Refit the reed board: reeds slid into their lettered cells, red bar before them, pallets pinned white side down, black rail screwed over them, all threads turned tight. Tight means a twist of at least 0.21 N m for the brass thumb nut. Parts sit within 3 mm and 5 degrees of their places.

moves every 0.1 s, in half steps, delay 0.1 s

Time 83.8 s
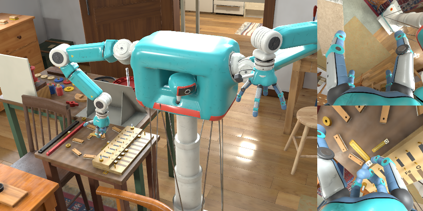C530 R415765635479597510588524459067t500403606i511500623m500483579r488500623e381660646 L580651507501600500410501544126t500573623i573500623m500427623r427500623e642608542

R606504442504502508500
R613502462504500508500e545616408
R617502488504500508500e565620423
R617504512504500508500
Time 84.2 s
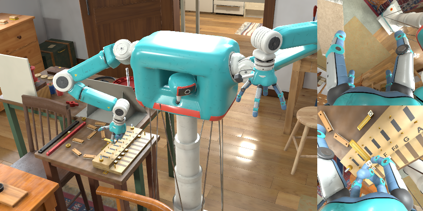C530 R434765623474596513586529458067t500403606i511500623m500483579r488500623e387685625 L580651507501600500410501544126t500573623i573500623m500427623r427500623e642608542

R607508521502500507500
R592518522502500505500
R562544516
R535568508501500503500
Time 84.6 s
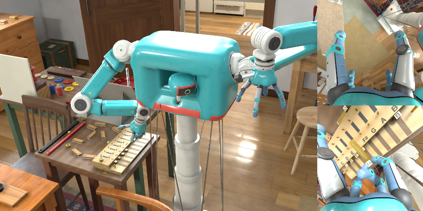C530 R458766624469594515585534459067t500403606i511500623m500483579r488500623e405708618 L580651507501600500410501544126t500573623i573500623m500427623r427500623e642608542

R514566503
R504548501
R499526502
R499510502
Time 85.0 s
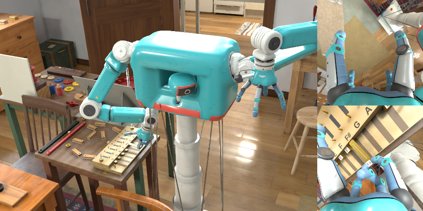C530 R465779626467593516584536460067t500403606i511500623m500483579r488500623e412714619 L580651507501600500410501544126t500573623i573500623m500427623r427500623e642608542

hold
hold
R498506499496500492500
R498512499493500485500
